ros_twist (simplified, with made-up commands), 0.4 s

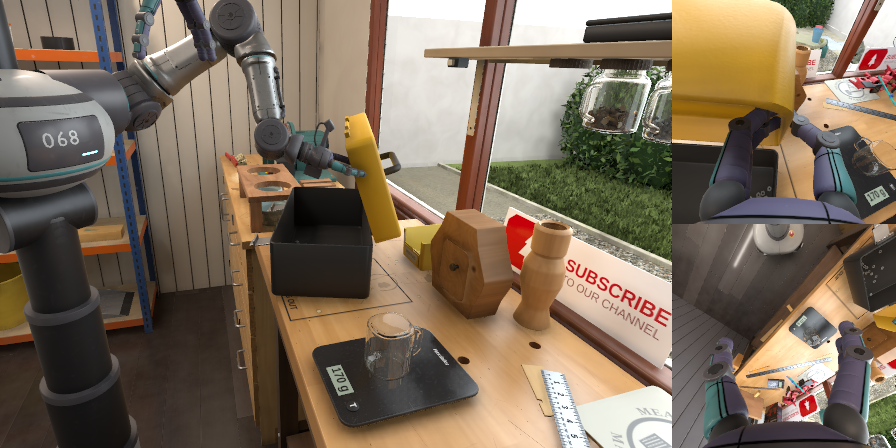R 324 23 467, 0 0 -100, 0 100 0, 83, tips 0 -50 96, 8 49 97, -8 49 97. L 425 336 272, 85 42 -31, 44 -90 0, 0, tips 0 5 96, 8 -5 97, -8 -5 97. Camera 722 -346 462, -42 83 -37, 89 46 3

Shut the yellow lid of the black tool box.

right_twist: {linear: {x: 0.000, y: 0.000, z: 0.000}, angular: {x: 0.00, y: 0.00, z: 0.00}}
right_gripper: {position: 0.083}
right_thumb: {thumb_x: 0.000, thumb_y: 0.000, thumb_z: 0.000}
right_index: {index_x: 0.000, index_y: 0.000, index_z: 0.000}
right_middle: {middle_x: 0.000, middle_y: 0.000, middle_z: 0.000}
left_twist: {linear: {x: -0.117, y: -0.060, z: -0.055}, angular: {x: 0.00, y: 0.03, z: 0.04}}
left_gripper: {position: 0.001}
left_thumb: {thumb_x: 0.000, thumb_y: 0.040, thumb_z: 0.021}
left_index: {index_x: 0.000, index_y: -0.035, index_z: 0.016}
left_middle: {middle_x: 0.000, middle_y: -0.029, middle_z: 0.014}
